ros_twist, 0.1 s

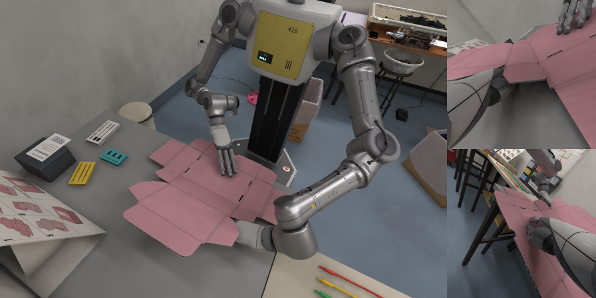R 483 5 770, 14 13 -98, 66 73 19, 39, tips 31 107 96, 29 155 105, 5 169 106, -19 159 103. L 736 204 770, 5 -20 -98, -24 95 -20, 38, tips 31 -106 99, 29 -154 105, 5 -166 110, -19 -156 105. Base. Camera 1006 287 1484, -59 -33 -74, -54 84 6

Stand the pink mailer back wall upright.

right_twist: {linear: {x: 0.005, y: -0.001, z: 0.000}, angular: {x: 0.00, y: 0.00, z: 0.00}}
right_gripper: {position: 0.040}
right_thumb: {thumb_x: -0.012, thumb_y: -0.020, thumb_z: 0.018}
right_index: {index_x: 0.000, index_y: 0.000, index_z: 0.000}
right_middle: {middle_x: 0.000, middle_y: -0.011, middle_z: 0.014}
right_ring: {ring_x: 0.000, ring_y: 0.000, ring_z: 0.000}
left_twist: {linear: {x: -0.019, y: -0.003, z: 0.070}, angular: {x: 0.00, y: 0.00, z: 0.00}}
left_gripper: {position: 0.040}
left_thumb: {thumb_x: 0.000, thumb_y: 0.000, thumb_z: 0.000}
left_index: {index_x: -0.011, index_y: 0.007, index_z: -0.004}
left_middle: {middle_x: 0.000, middle_y: 0.000, middle_z: 0.000}
left_ring: {ring_x: 0.000, ring_y: 0.000, ring_z: 0.000}
cmd_vel: {linear: {x: 0.000, y: 0.000}, angular: {z: 0.00}}
